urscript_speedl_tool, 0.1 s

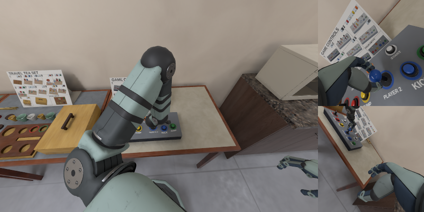R 407 387 44, 0 100 0, -24 0 97, 53, tips 13 6 105, 20 72 105, 5 72 105, -8 34 55. L -43 601 373, 1 100 0, 25 0 -97, 37, tips 13 -14 105, 20 -64 105, 5 -64 105, -8 -34 55. Base. Head 36 49. Camera 1519, 0 76 65, 100 0 0

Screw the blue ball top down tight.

speedl(in_tool([0.000, 0.000, 0.000, 0.00, 0.00, 0.00]), a=5) # right
rq_move(86) # right
set_thumb([0.000, 0.000, 0.000]) # right
set_index([0.000, 0.000, 0.000]) # right
set_middle([0.000, 0.000, 0.000]) # right
set_ring([0.000, 0.000, 0.000]) # right
speedl(in_tool([0.005, 0.003, 0.001, 0.04, 0.01, -2.01]), a=5) # left
rq_move(138) # left
set_thumb([0.000, 0.000, 0.000]) # left
set_index([0.000, 0.000, 0.000]) # left
set_middle([0.000, 0.000, 0.000]) # left
set_ring([0.000, 0.000, 0.000]) # left
set_base([0.000, 0.000, 0.00])
set_head([0.00, 0.00])
